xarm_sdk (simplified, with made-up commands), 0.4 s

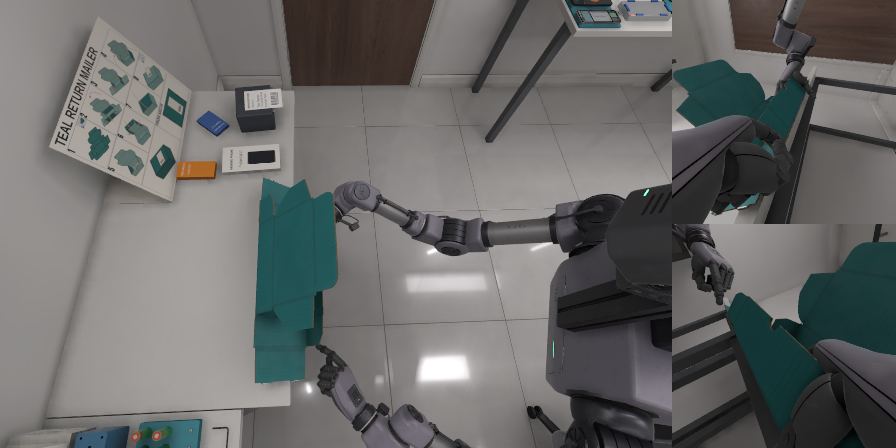R 697 -18 783, 56 59 -58, -6 73 68, 96, tips 16 -8 123, 26 105 124, 5 107 125, -16 107 122, -39 101 104. L 544 246 743, 86 -1 -51, -32 77 -55, 0, tips 33 -78 94, 26 -110 122, 5 -40 64, -11 -37 59, -27 -36 55. Base. Camera 528 241 1667, 9 -39 -91, -95 -30 3
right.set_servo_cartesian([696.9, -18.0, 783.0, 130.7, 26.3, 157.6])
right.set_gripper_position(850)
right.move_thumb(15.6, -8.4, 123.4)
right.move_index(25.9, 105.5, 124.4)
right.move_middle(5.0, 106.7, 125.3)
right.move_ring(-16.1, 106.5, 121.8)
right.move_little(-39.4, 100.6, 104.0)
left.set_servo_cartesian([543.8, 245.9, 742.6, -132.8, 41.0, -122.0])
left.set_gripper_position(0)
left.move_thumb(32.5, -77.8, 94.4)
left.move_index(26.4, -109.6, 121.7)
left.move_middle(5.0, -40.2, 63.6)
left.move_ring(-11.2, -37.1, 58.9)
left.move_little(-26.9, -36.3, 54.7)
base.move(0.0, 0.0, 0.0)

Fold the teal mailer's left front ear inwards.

right.set_servo_cartesian([701.6, -13.9, 771.4, 131.2, 24.8, 158.3])
right.set_gripper_position(746)
right.move_thumb(15.3, -8.2, 123.5)
right.move_index(26.2, 105.6, 124.5)
right.move_middle(5.0, 87.2, 127.2)
right.move_ring(-16.0, 106.5, 121.9)
right.move_little(-40.1, 101.7, 102.9)
left.set_servo_cartesian([584.0, 243.6, 778.9, -141.4, 42.8, -132.8])
left.move_thumb(33.3, -78.1, 94.7)
left.move_index(26.5, -109.6, 121.8)
left.move_middle(5.0, -39.8, 63.5)
left.move_ring(-10.8, -37.2, 59.5)
left.move_little(-27.2, -35.9, 55.1)
